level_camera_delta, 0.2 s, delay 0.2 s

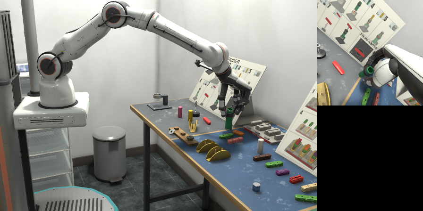R 315 463 1330, -1 100 0, 83 1 55, 48, tips 21 32 177, 34 101 178, 9 101 178, -14 57 93, -31 55 85. Base. Camera 549, 0 32 95, 100 -1 0

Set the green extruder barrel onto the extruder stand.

R500506499500500500499t500500500r500500500l500500500 B500500500
